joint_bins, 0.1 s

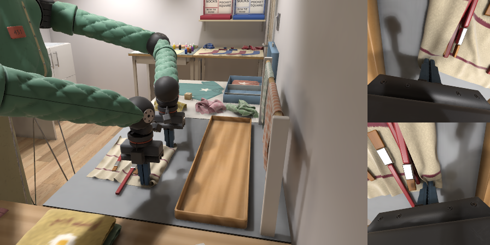R joints 86 61 -112 112 -104 66 -29, 674 -350 16, 3 0 -100, 99 -11 3, 2. L joints 73 17 -94 96 -109 81 -16, 709 -115 16, 2 -1 -100, -99 10 -3, 3. Torso joints 716. Base. Camera 875 -1063 494, -11 92 -38, 99 12 -1

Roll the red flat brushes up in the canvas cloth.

129 128 129 128 130 129 127 6 128 128 129 128 130 129 128 13 128 128 128 128
